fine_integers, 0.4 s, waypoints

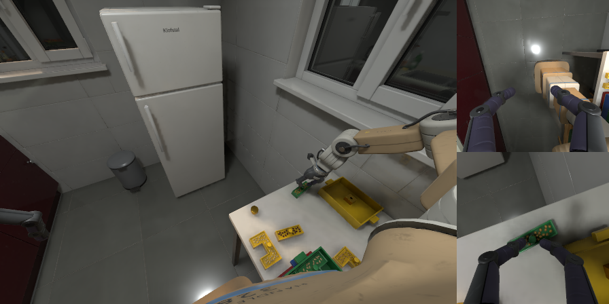R 334 -551 859, 21 -8 -98, -36 -93 0, 22, tips 0 -20 146, 0 19 147. L 341 263 1166, 0 0 -100, 0 -100 0, 59, tips 0 38 146, 0 -38 146. Base. Head -26 43. Camera 90 -38 1478, 66 -32 -68, -44 -90 0
33355,-55103,85860,30296,-5633,3383,2194,0,-1950,14587,0,1904,14665,34057,26345,116579,-31390,-1,38,5936,0,3845,14575,0,-3751,14643,0,0,0,-4502,7502

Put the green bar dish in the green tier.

33201,-55109,83785,30293,-5643,3351,2201,0,-1879,14582,0,1860,14658,34084,26342,116569,-31396,1,37,5980,0,3866,14576,0,-3758,14650,4,0,0,-4497,7505
